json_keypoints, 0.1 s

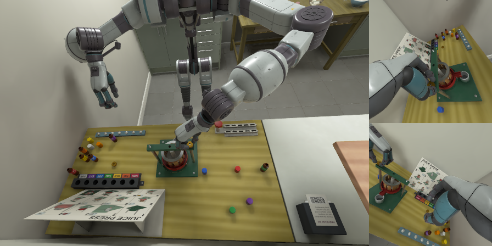R 537 -351 369, 4 0 -100, 100 0 4, 41, tips 21 27 153, 34 89 154, 9 88 155. L 709 -15 241, 0 0 -100, -34 94 0, 16, tips 24 -38 153, 33 -72 154, 8 -76 154. Base. Camera 1045 54 899, -55 -12 -82, -2 99 -13
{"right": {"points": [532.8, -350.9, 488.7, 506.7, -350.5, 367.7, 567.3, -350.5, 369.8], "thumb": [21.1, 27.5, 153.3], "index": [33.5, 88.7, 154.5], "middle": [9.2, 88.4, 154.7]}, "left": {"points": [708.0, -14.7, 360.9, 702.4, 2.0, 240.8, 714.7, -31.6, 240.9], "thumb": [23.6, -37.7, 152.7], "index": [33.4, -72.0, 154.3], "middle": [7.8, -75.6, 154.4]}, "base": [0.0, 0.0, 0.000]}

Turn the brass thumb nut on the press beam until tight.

{"right": {"points": [534.5, -351.6, 487.8, 508.3, -351.1, 366.8, 568.8, -351.2, 368.9], "thumb": [20.9, 27.7, 153.3], "index": [33.4, 88.5, 154.8], "middle": [9.1, 88.6, 154.8]}, "left": {"points": [712.0, -13.2, 360.0, 711.1, -3.2, 239.9, 713.2, -24.8, 240.0], "thumb": [23.0, -45.2, 150.7], "index": [32.9, -68.5, 153.3], "middle": [7.8, -71.6, 152.9]}, "base": [0.1, -0.1, 0.000]}
